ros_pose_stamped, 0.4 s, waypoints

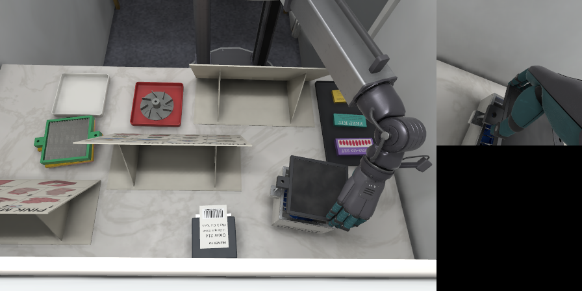R 901 174 195, -6 -3 -100, 93 -37 -5, 84, tips 15 -4 123, 21 94 122, 4 96 123, -13 100 120, -28 89 104. Base. Camera 1035 -163 902, -40 4 -92, 4 100 3
pose: {position: {x: 0.9006, y: 0.1743, z: 0.1948}, orientation: {x: -0.827, y: -0.560, z: 0.034, w: 0.006}}
gripper: {position: 0.0844}
thumb: {thumb_x: 0.0148, thumb_y: -0.0044, thumb_z: 0.1231}
index: {index_x: 0.0208, index_y: 0.0937, index_z: 0.1218}
middle: {middle_x: 0.0038, middle_y: 0.0964, middle_z: 0.1232}
ring: {ring_x: -0.0130, ring_y: 0.1001, ring_z: 0.1198}
little: {little_x: -0.0280, little_y: 0.0893, little_z: 0.1038}
base: {forward: 0.0000, left: 0.0000, turn_left: 0.000}

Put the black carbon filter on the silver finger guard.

pose: {position: {x: 0.9013, y: 0.1744, z: 0.1883}, orientation: {x: -0.827, y: -0.561, z: 0.025, w: 0.011}}
gripper: {position: 0.0698}
thumb: {thumb_x: 0.0167, thumb_y: 0.0611, thumb_z: 0.1041}
index: {index_x: 0.0202, index_y: 0.0584, index_z: 0.1207}
middle: {middle_x: 0.0046, middle_y: 0.0668, middle_z: 0.1200}
ring: {ring_x: -0.0124, ring_y: 0.0888, ring_z: 0.1217}
little: {little_x: -0.0279, little_y: 0.0891, little_z: 0.1039}
